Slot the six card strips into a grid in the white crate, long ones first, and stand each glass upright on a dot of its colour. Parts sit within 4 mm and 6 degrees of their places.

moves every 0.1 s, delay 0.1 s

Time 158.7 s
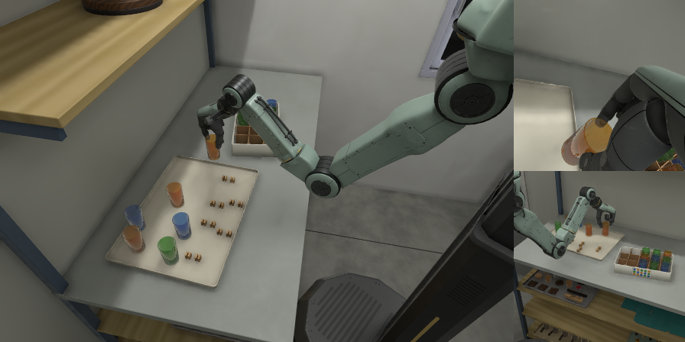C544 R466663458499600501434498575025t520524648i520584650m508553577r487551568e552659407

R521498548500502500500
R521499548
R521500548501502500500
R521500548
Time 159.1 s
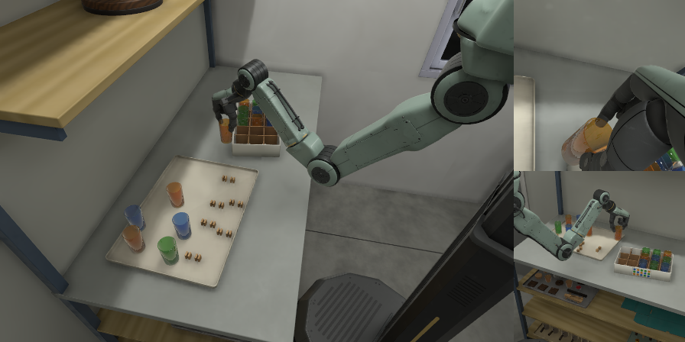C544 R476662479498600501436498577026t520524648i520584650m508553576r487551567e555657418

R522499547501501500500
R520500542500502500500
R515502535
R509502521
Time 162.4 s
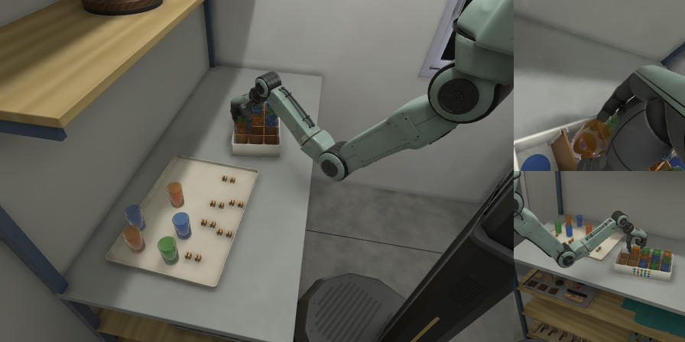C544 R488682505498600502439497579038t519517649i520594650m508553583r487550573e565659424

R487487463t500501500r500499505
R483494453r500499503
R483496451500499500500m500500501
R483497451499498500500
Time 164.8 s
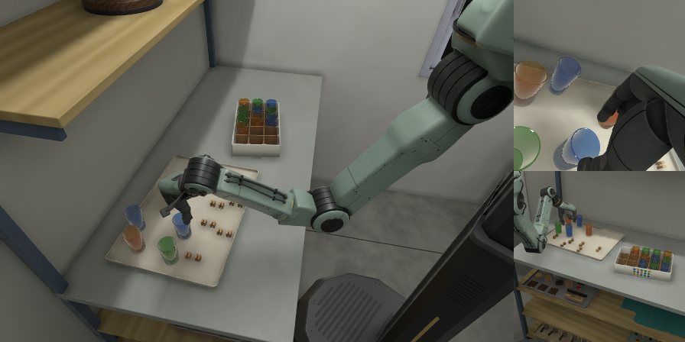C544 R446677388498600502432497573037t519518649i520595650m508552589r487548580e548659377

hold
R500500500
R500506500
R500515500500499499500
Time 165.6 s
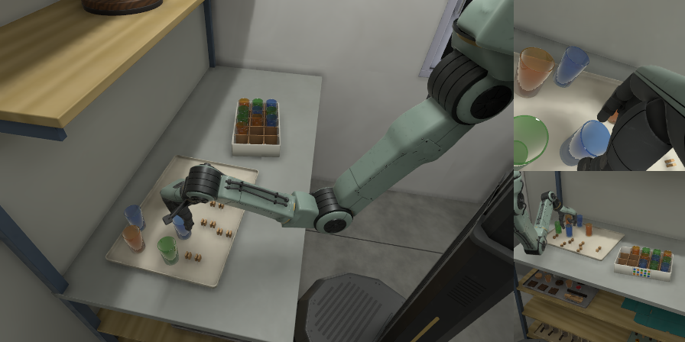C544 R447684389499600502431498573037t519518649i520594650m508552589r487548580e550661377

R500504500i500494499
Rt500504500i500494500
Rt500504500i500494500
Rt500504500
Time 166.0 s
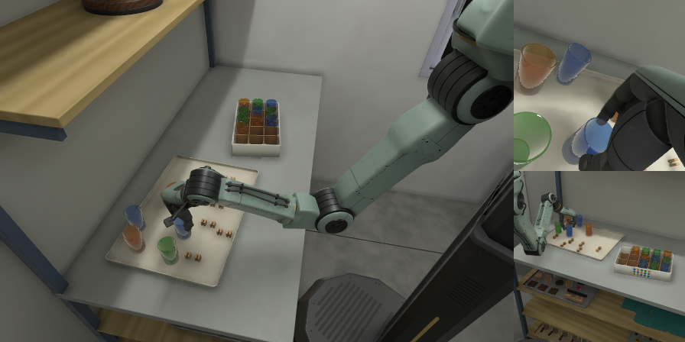C544 R447686388499600502431498573028t519523649i520588650m508552589r487548580e551661377

Rt500501500
Rt500505499i500493498m500500499r500500499
Rt501510498i501489497m500500496r500500496
Rt501513498i501487497
R500499500t501514498m500500496r500500496
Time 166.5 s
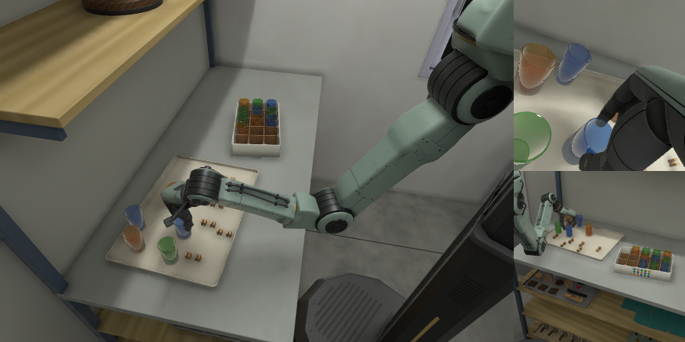C544 R447686388499600502431498573026t519523649i520585650m508552588r487548578e551661377

R500489500m500500496r500500497
R500475501m500500496r500500497
R504465509i502488498m500500496r500500497
R510462520m500500496r500501497
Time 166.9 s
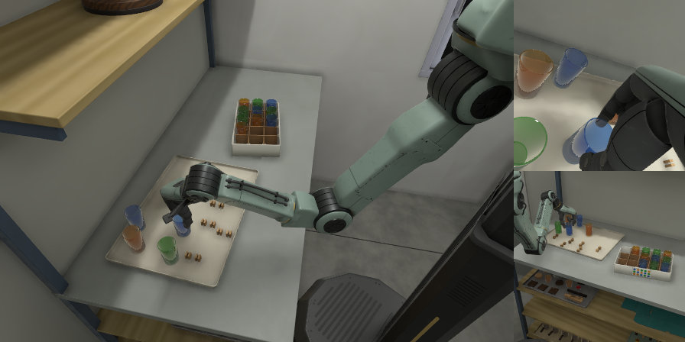C544 R447681389499600502431498573025t519524649i520585650m508553583r487548574e549660377

R515467532
R519476541m500500497r500501497
R521484544m500501497r500501497
R522489545
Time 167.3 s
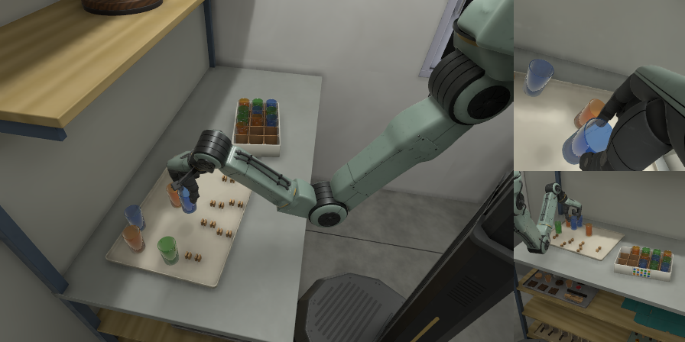C544 R453667402498600501431498573025t519525649i520585650m508553578r487549570e548660382

R522493546
R522495547r500502499
R523496547
R523498547
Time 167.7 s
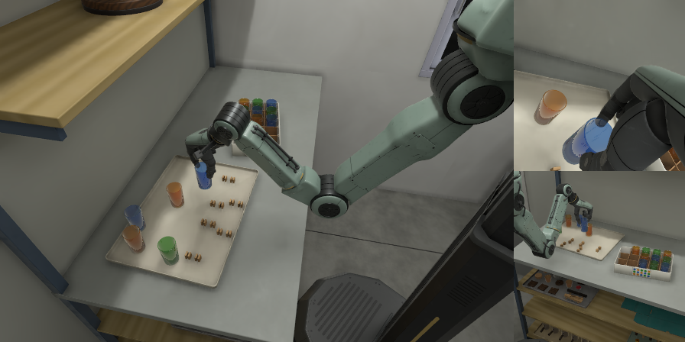C544 R463663422498600501431498573026t519525649i520585650m508554576r487550568e552662391

R522499546
R522499546
R522500546
R522500547
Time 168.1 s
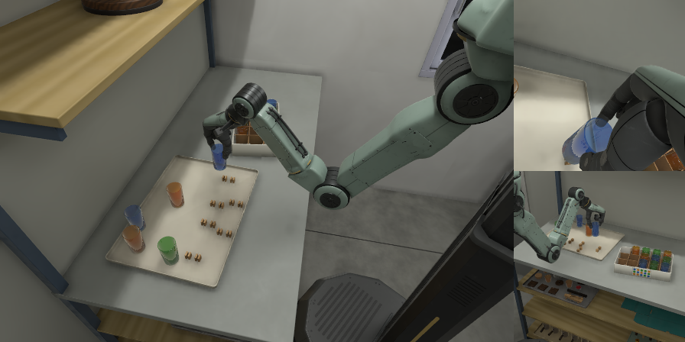C544 R473662443499600501431498573026t519525649i520585650m508554576r487552567e557663401

R522500547
R523499546
R523499546
R522500547
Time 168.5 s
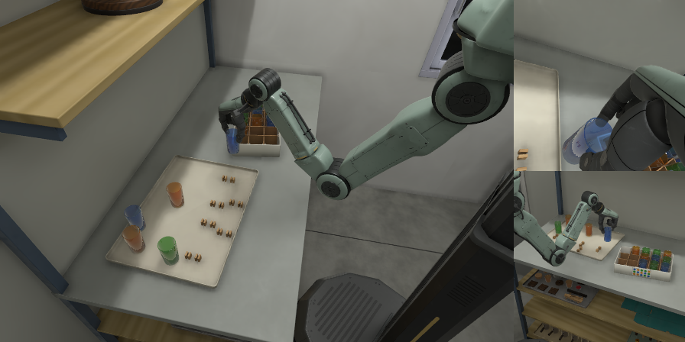C544 R483662464499600501431498573026t519525649i520585650m508554576r487552567e562663410

R522500547
R522499546
R522500546
R523500546
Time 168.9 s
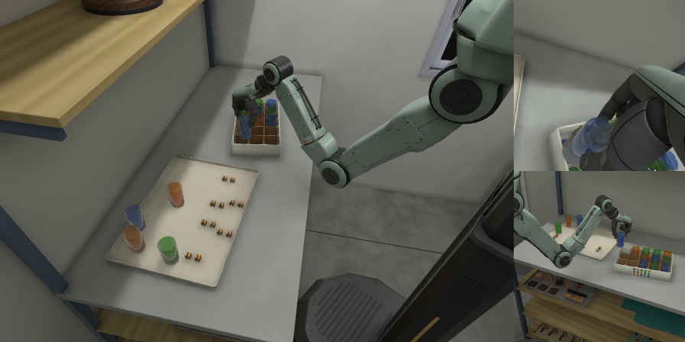C544 R493662485499600501431498573026t519525649i520585650m508554576r487552567e565661420

R520500540
R515501532
R509501519
R504501506
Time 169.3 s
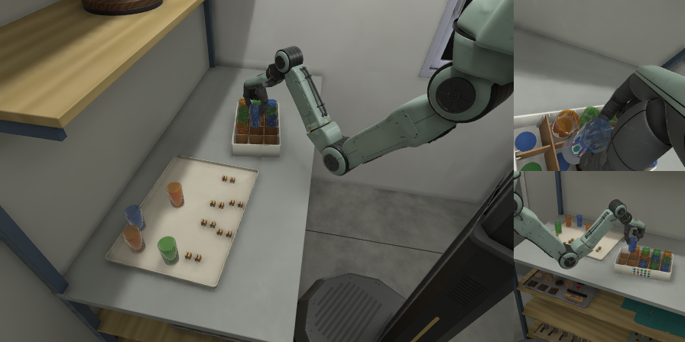C544 R502663503499600501431498573026t519525649i520585650m508554576r487552567e568658429

R500500500
hold
hold
hold
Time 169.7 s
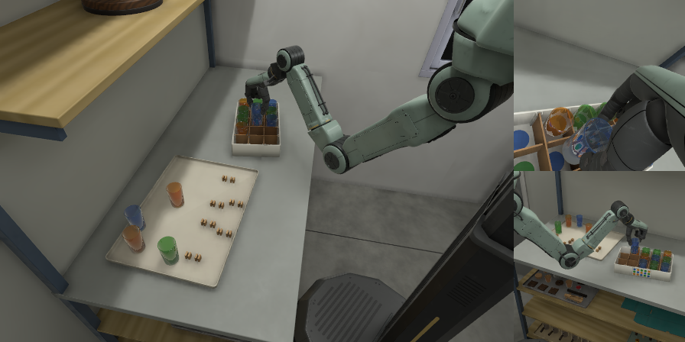C544 R503663505499600501431498573026t519525649i520585650m508554576r487552567e569658430

R499512500500500499500
R498526501500500498500
R498534500
R499536500
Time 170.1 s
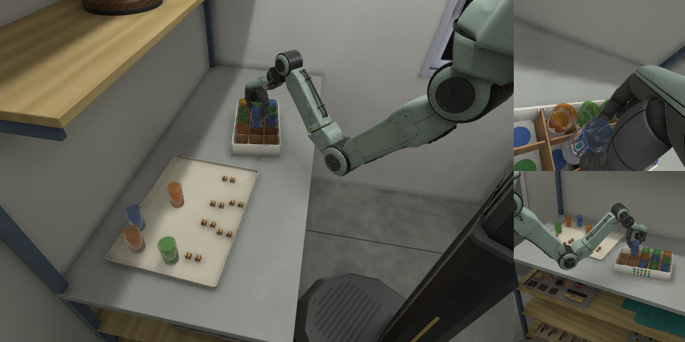C544 R503669505500600501431499573026t519525649i520585650m508554576r487552567e570659428

R500533500
R501526499500501500500
R501517499
R500509500
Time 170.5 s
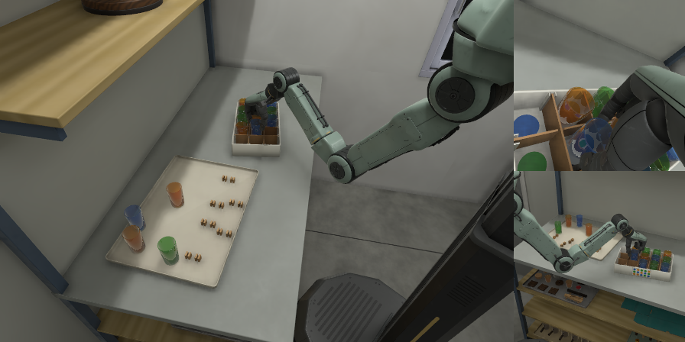C544 R503683505501600501432500573026t519525649i520585650m508554576r487552567e573662423

hold
R500501500
hold
hold
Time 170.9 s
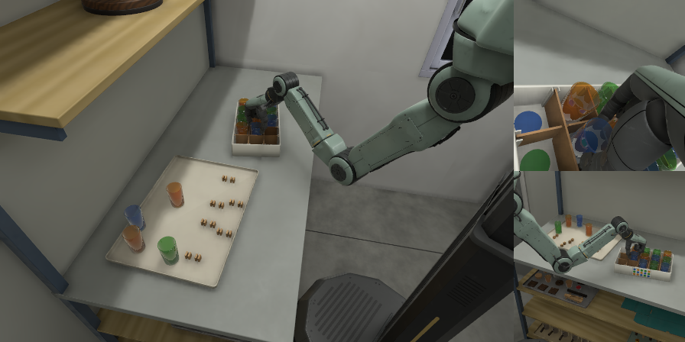C544 R502686505501600501432500573026t519525649i520585650m508554576r487552567e573663422

R500500500t502510498i501491498
Rt500503500i500497500
Rt500499500i500501500
R500499500
Rt500499500i500501500
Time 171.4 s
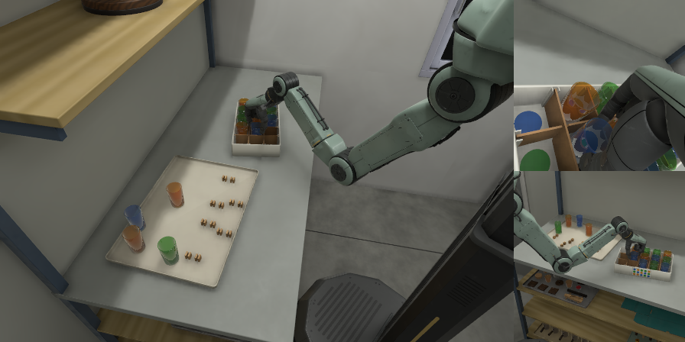C544 R502685505501600501432500573028t519523649i520586650m508554576r487552567e573663422

R500500500i500501500
Rt500497500i500503500
Rt500494500i500507500m500499504r500498503
Rm500499508r500497507
R498490498t501497500m500498509r500497508
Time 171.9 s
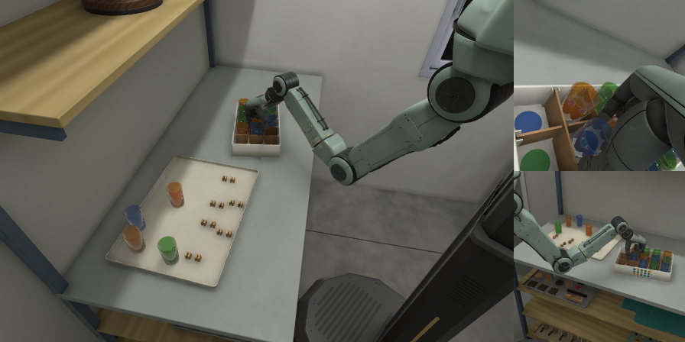C544 R503685505501600501432500573034t519519649i520591650m508553578r487551569e573663422

R496476495t501500500m500500507r500498508
R487475483m500500506r500500506
R475484467t500501500r500500504
R467493457
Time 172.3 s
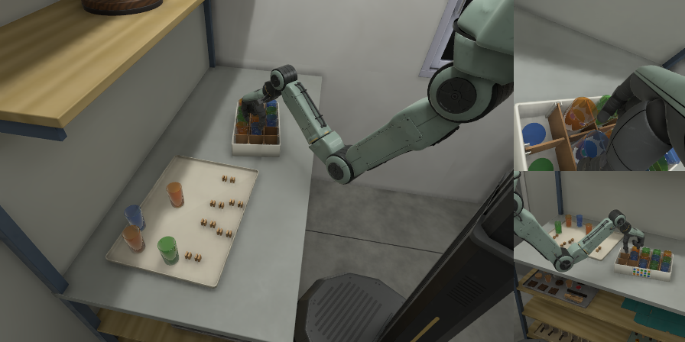C544 R498677500501600501432499573036t520518649i520594650m508552588r487548578e571662423

R465498456
R466500457500499501500
R467500457
R467500457
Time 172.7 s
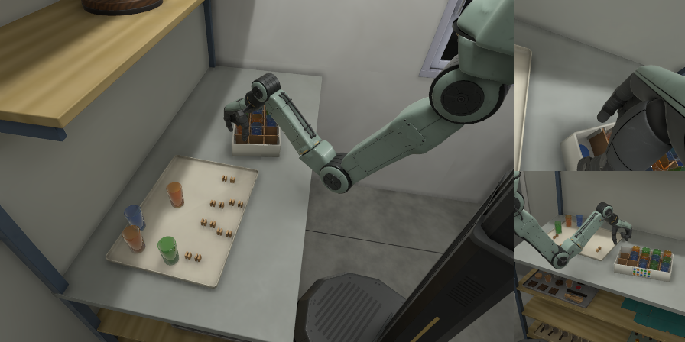C544 R483676480500600502432499573036t520518649i520594650m508552589r487548579e565663415

R466500456
R465500456
R466500457500500501500
R467500457
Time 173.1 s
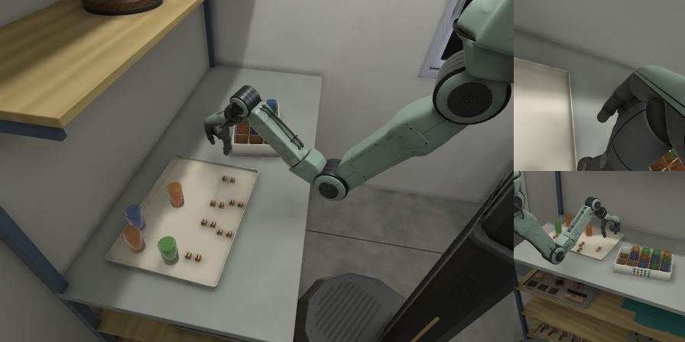C544 R467676460500600502432499573036t520518649i520594650m508552589r487548579e559662407

R467500456
R466499456
R466500457
R466500457500500501500
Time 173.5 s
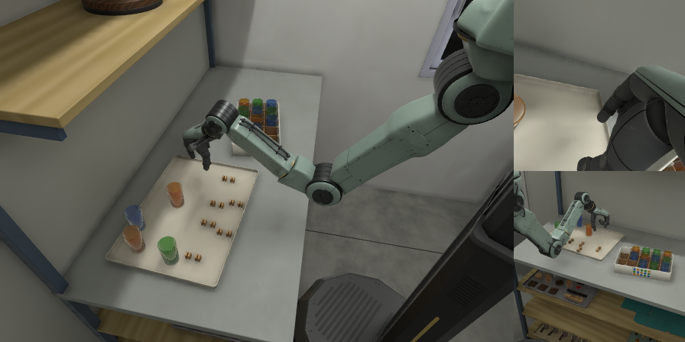C544 R452676441499600502432498573036t520518649i520594650m508552589r487548579e551660400

R467499457
R471501462
R477503469
R486502482
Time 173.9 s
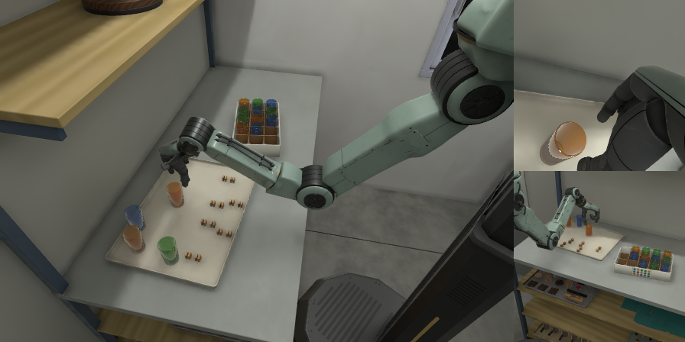C544 R438676423499600502432498573036t520518649i520594650m508552589r487548579e542655392

R495500494
hold
hold
R501509500
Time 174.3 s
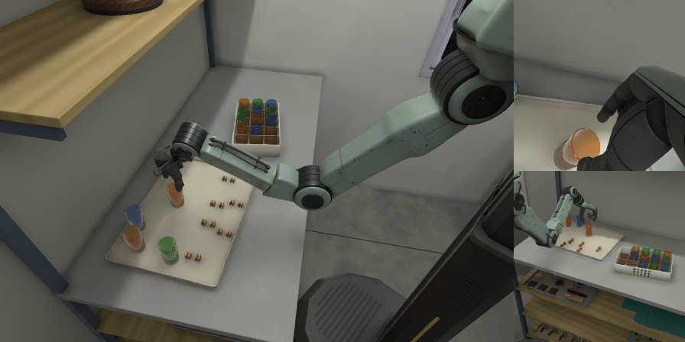C544 R436677420499600502432498573036t520518649i520594650m508552589r487548579e539653390

R501518500499500501500
R501518500
R500514501t500502500i500498500
R500510500t500505500i500495500
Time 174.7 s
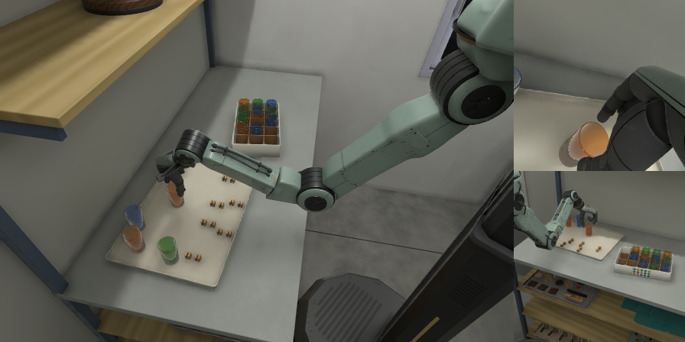C544 R436683420498600501432498573036t520518649i520594650m508552589r487548579e542655390

R500507500
Rt500505500i500495500
Rt500504500i500495500
R500500500t500504500i500495500
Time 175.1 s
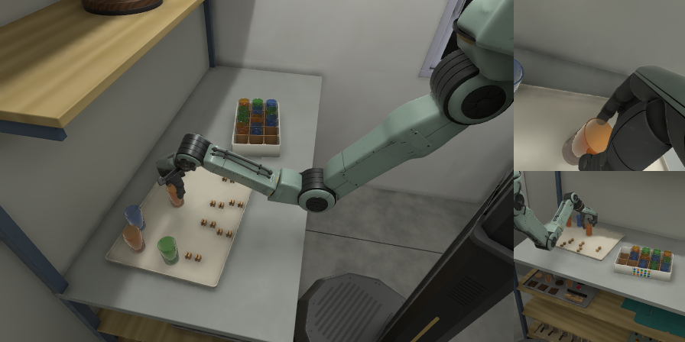C544 R436686420498600501432498573028t520523649i520588650m508552589r487548579e542656390

Rt500504500i500495500
Rt500504499i500496499
Rt501509498i501492498m500500497r500500497
Rt501513497i502487497m500500496r500500496
hold
R500497500m500500496r500500497
R500485500m500500496r500500497
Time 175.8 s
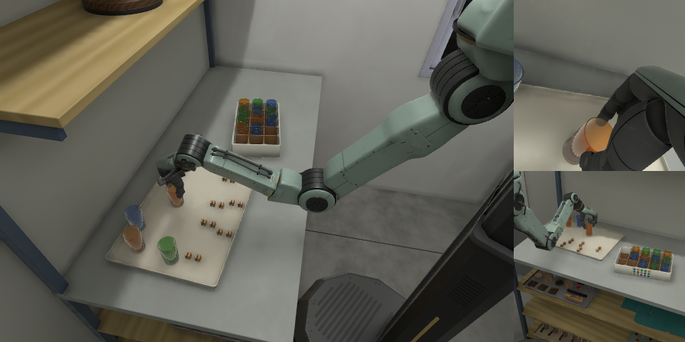C544 R436686420498600501432498573024t520526648i520586650m508552586r487548576e543656390

R502471502m500500496r500500497
R510463510m500500496r500500497
R519463519m500500496r500501497
R527470528
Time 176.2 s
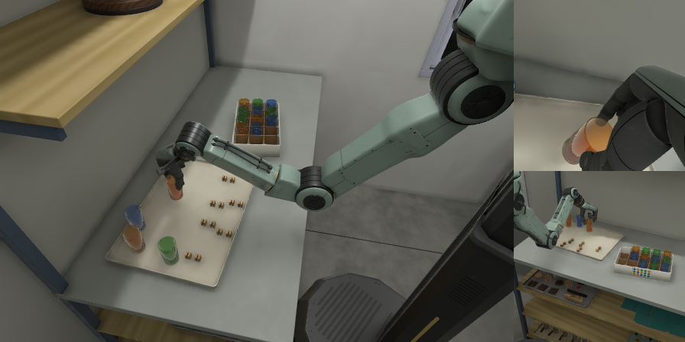C544 R438675422497600501432497573024t520526648i520586650m508552581r487548573e541654391

R532479534m500501497r500501497
R535487537
R536491538
R537494538m500501499r500502499
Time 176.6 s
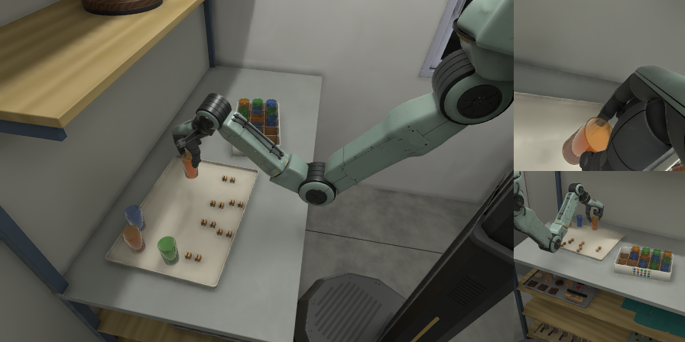C544 R451665435497600501432497573025t520526648i520586650m508553577r487550569e546657398

R536495538
R536497538
R536498537
R536499537
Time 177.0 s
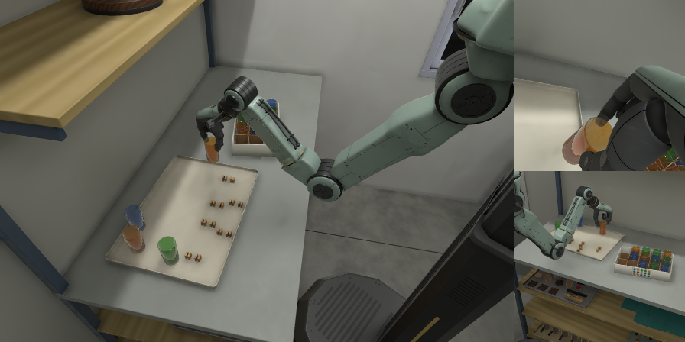C544 R467662452497600501432497573025t520526648i520586650m508554576r487552568e554660405

R536499538
R536500538
R536501537
R536500537
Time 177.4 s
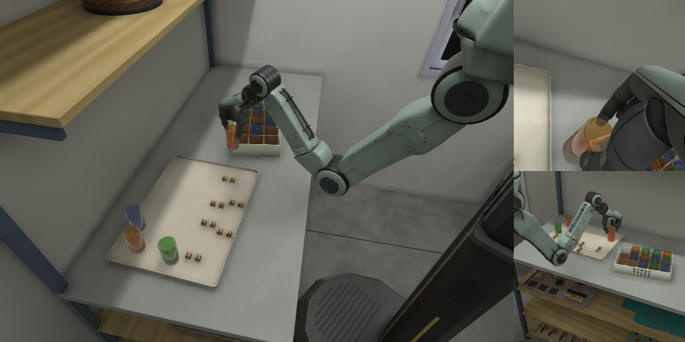C544 R484662469497600501432497573025t520526648i520586650m508554576r487552568e562662412

R536499537
R536500537501500499500
R536500537
R535500537
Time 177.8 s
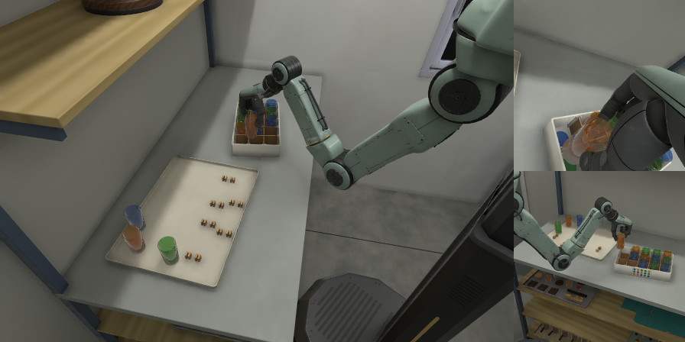C544 R500662486498600501432497573025t520526648i520586650m508554576r487552568e569663419

R534500536
R529501531
R522502523
R512501512
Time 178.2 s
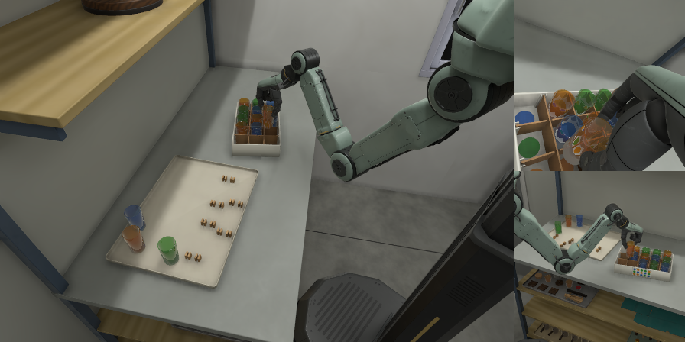C544 R515663501498600501432498573025t520526648i520586650m508554576r487552568e575662426

hold
hold
hold
R500513499
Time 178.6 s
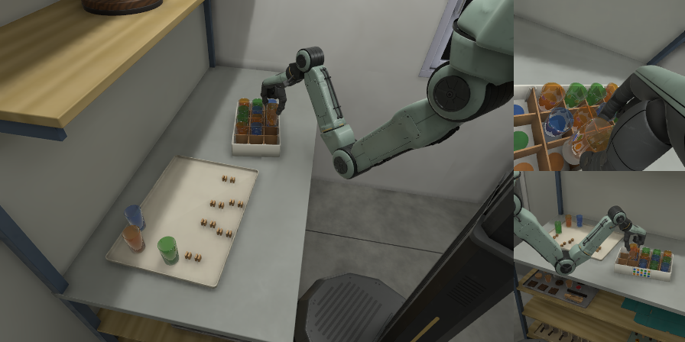C544 R518663505498600502432497573025t520526648i520586650m508554576r487552568e577661428

R500527499500500499500
R500534499
R499535499501500500500
R499533499
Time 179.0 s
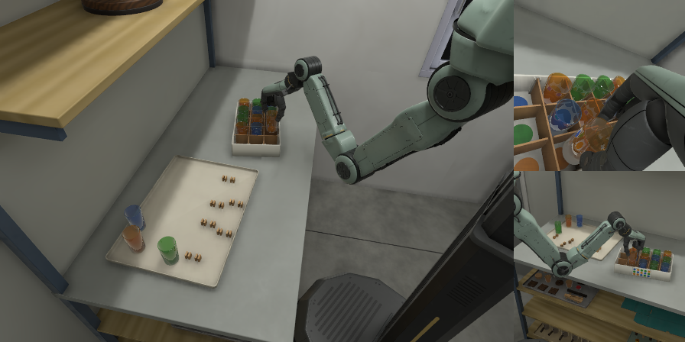C544 R518673504499600502432498573025t520526648i520586650m508554576r487552568e579664423

R500527499
R501517500
R500509500
R500503500
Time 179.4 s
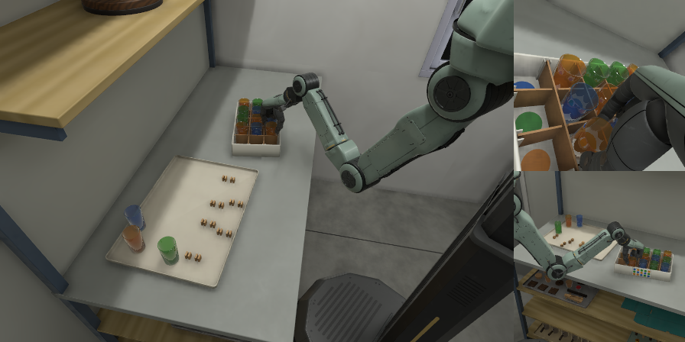C544 R518685504499600502432498573025t520526648i520586650m508554576r487552568e582667418

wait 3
Rt501506499i501494499
Rt500501500i500499500
R500500500t500499500i500501500
hold
Rt500499500i500501500
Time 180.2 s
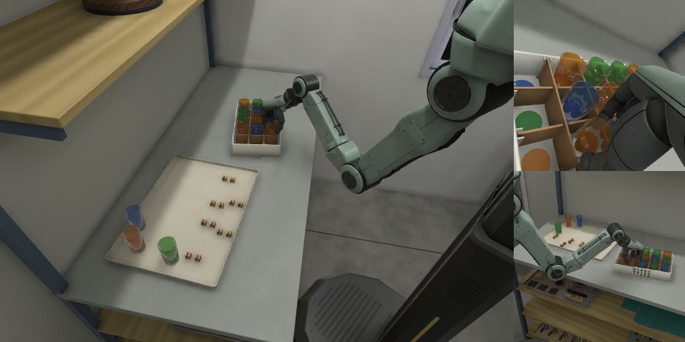C544 R518686504499600502432498573028t519524648i520588650m508554576r487552568e582667418

Rt500499500i500501500
Rt500495500i500505500m500500501r500500501
Rt500492500i500507500m500499506r500498505
Rt500491500i500505500m500498509r500499506
R498492498t499491500m500498509r500499506
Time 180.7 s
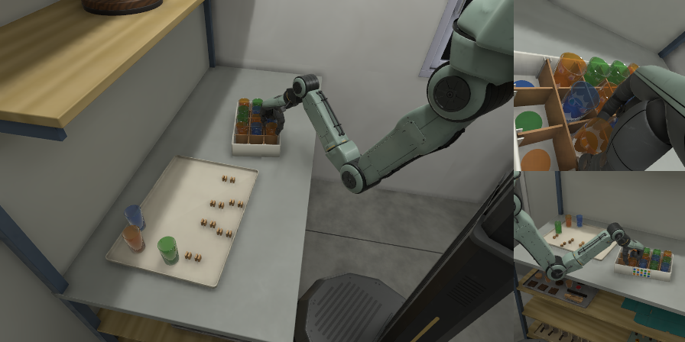C544 R518685504499600502432498573032t520522648i520593650m508553579r487550571e582667418

R496479495500499500500m500500507r500499506
R486476486500497500500t499498500i499500500m500500505r500498505
R473483472500495500500t500502500r500499504
R464492464499494500500t500503500m500500502
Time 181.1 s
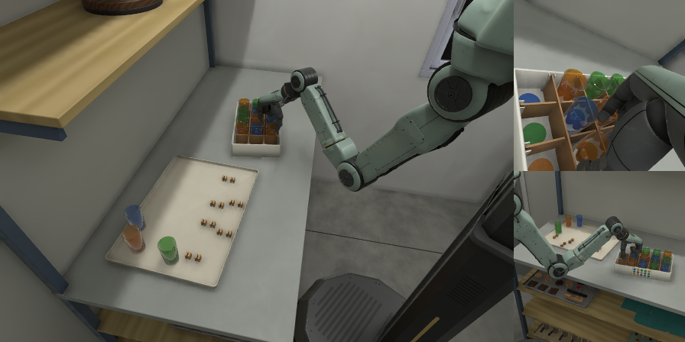C544 R513678500499600503429497571040t519515648i520594650m508552588r487549578e580666419

R462496462499494500500t500503500r500500501
R462498462500494500500
R463500462500494500500
R463500462499494500500
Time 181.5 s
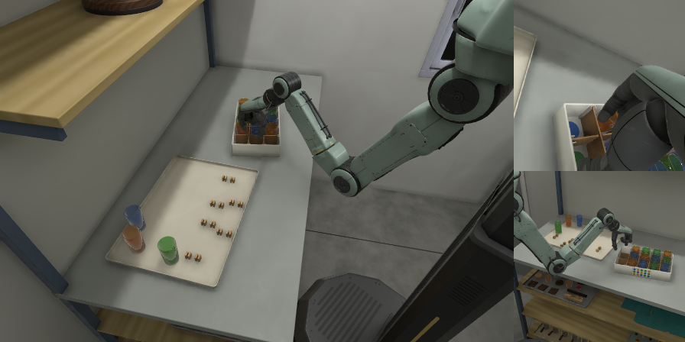C544 R496676483499600503423498564037t519518648i519594650m508552590r487549579e574666414

R462500462499494500500
R462500462500494501500
R462500462500494501500
R463499462499493501500
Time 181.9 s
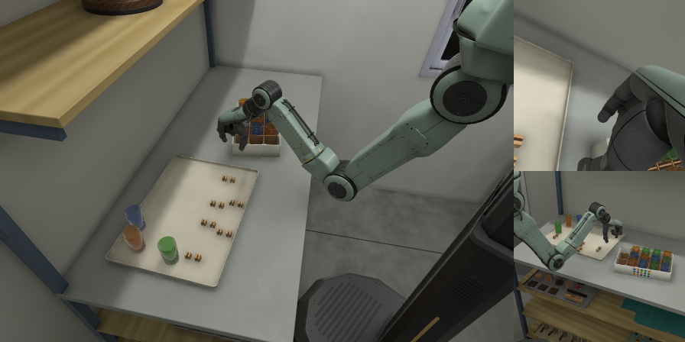C544 R479676465499600502418498557037t519518648i519594650m508552590r487549579e567666409

R462499462499493501500
R463500462500494500500
R463500462500494500500
R462500462499494501500
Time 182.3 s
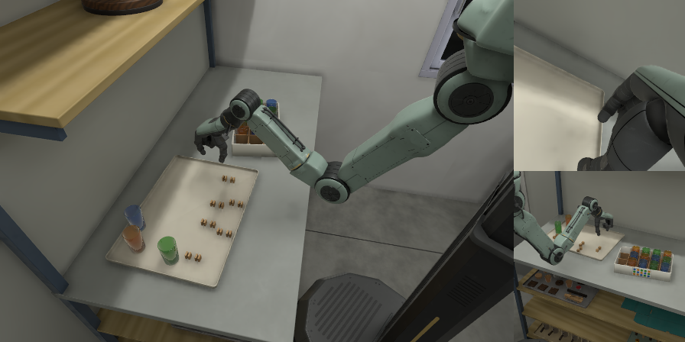C544 R462676448499600502412498548037t519518648i519594650m508552590r487549579e559663405

R462500462499494501500
R463500462500494501500
R463499462500494501500
R462499462500494501500
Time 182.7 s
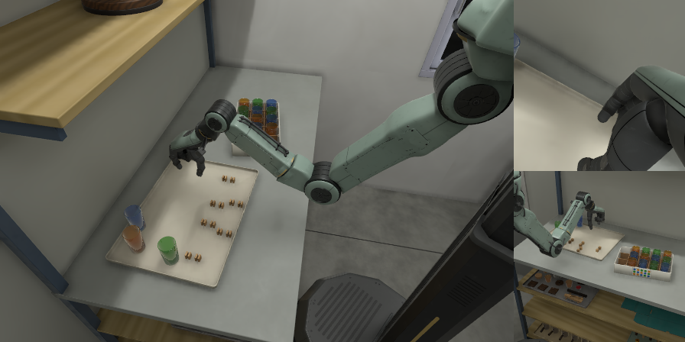C544 R445676431499600501408498540037t519518648i519594650m508552590r487549579e550659400

R462500463500494501500
R463500463499494501500
R463499462499494501500
R462499462500494501500
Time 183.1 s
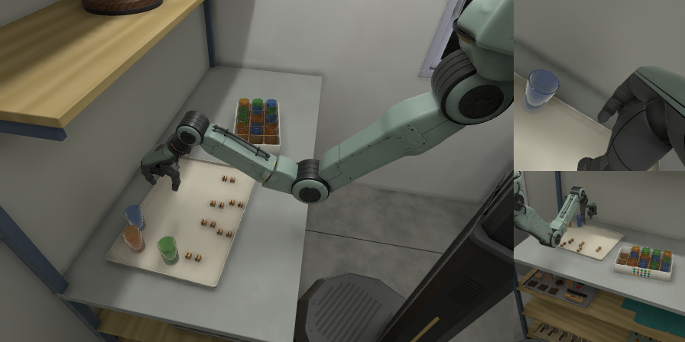C544 R428676414499600500405499531037t519518648i519594650m508552590r487549579e539652395

R462500463500494501500
R467501467500494501500
R473502473500495501500
R483501484499497501500
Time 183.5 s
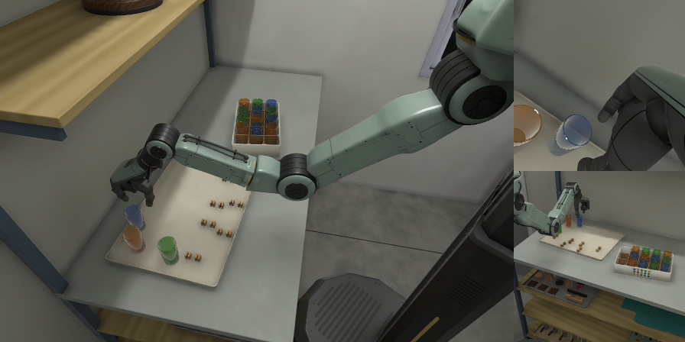C544 R412677398499600501402499522037t519518648i519594650m508552590r487549579e528642389

R494500494
hold
hold
hold
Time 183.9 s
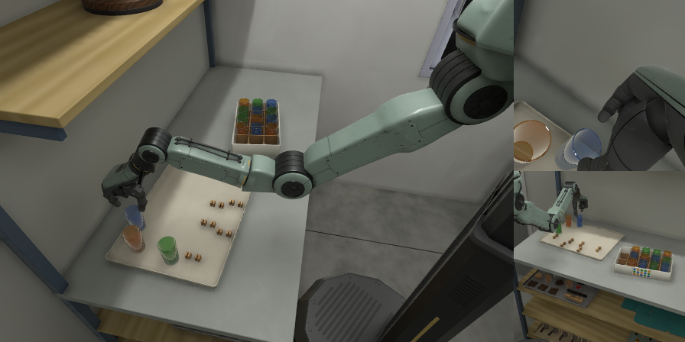C544 R409677395498600500402498520037t519518648i519594650m508552590r487549579e525639388

hold
R500509501
R501517502
R501518502
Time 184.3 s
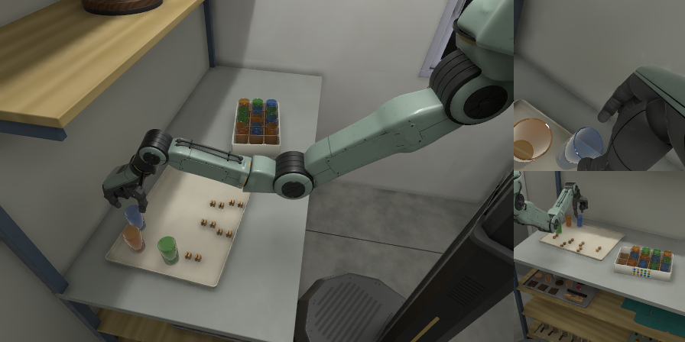C544 R409680395498600500402498520037t519518648i519594650m508552590r487549579e525639388

R500514501t500501500i500498500
R500510500501500501500t500504500i500495500
R500506500
R500503500t500504500i500495500
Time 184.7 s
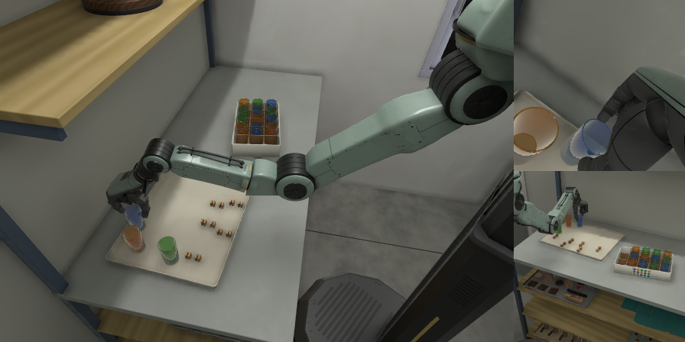C544 R409685396498600501402498520033t519520648i519591650m508552590r487549579e526641388

Rt500503500i500495500
Rt500503500i500495500
Rt500503500i500495500
Rt500504500i500498500
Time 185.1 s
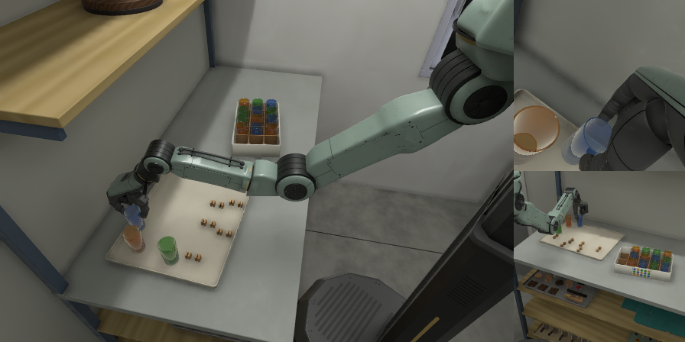C544 R409686396497600501402497520027t519523648i519586650m508552590r487549579e526641388

Rt501502500i501497499
Rt501507499i501492498m500500497r500500497
Rt501511498i502487497m500499496r500500496
R500497500t501512498
R501484500t501512498m500500496r500500497
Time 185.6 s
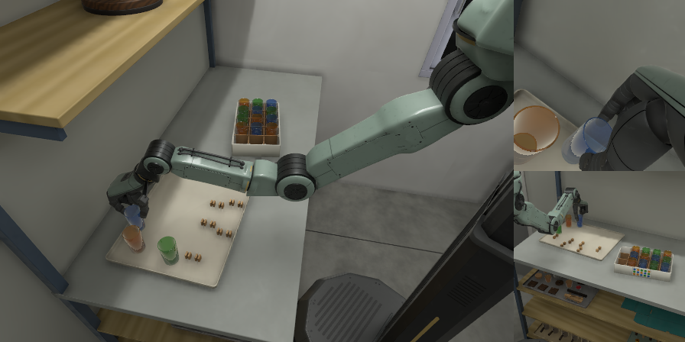C544 R409686396497600501402497520025t520524648i520585649m508552587r487549577e526641388

R502470502i501488498m500500496r500500497
R509462511m500500496r500500497
R518462523m500500496r500500497
R526470533m500500496r500501497
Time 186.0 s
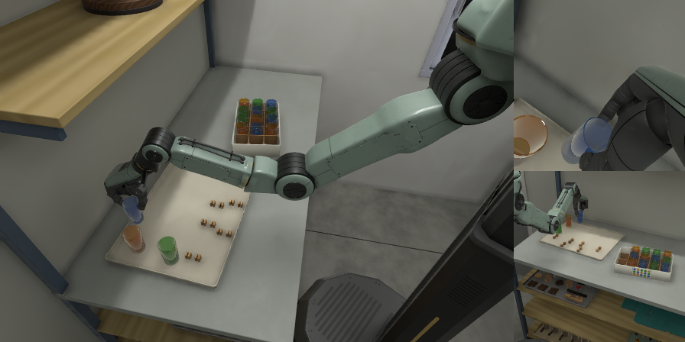C544 R411675398497600501402497521025t520524648i520585650m508552582r487549573e526641389

R531480538
R533487541m500501497r500501497
R534491542
R534494542
